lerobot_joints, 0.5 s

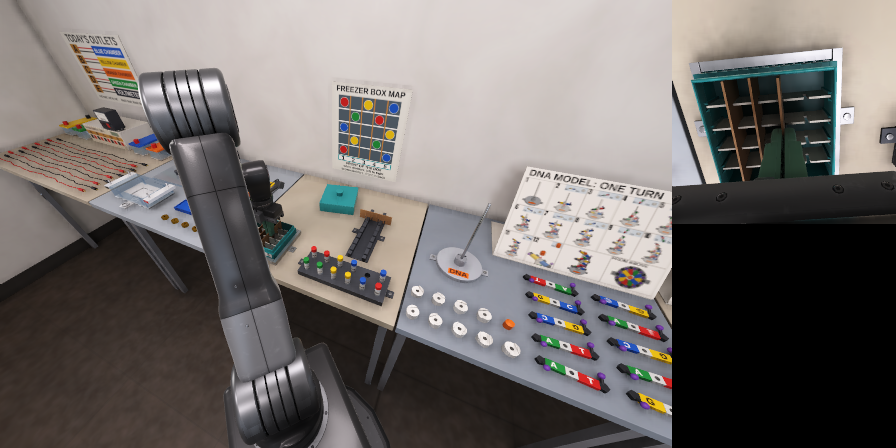R joints 3 41 85 0 54 47, 561 -94 856, 0 0 -100, -76 -64 0, 1. Torso joints 395. Base. Camera -92 -36 1443, 67 -32 -67, -43 -90 0
{"j1.pos": 3.1, "j2.pos": 40.8, "j3.pos": 85.4, "j4.pos": -0.3, "j5.pos": 53.8, "j6.pos": 46.9, "grip.pos": 1, "t1.pos": 394.7, "forward.pos": 0.0, "left.pos": 0.0, "turn_left.pos": 0.0}

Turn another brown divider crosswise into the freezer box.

{"j1.pos": 3.2, "j2.pos": 42.1, "j3.pos": 85.8, "j4.pos": -0.3, "j5.pos": 52.1, "j6.pos": 46.9, "grip.pos": 0, "t1.pos": 394.5, "forward.pos": 0.1, "left.pos": 0.0, "turn_left.pos": 0.0}
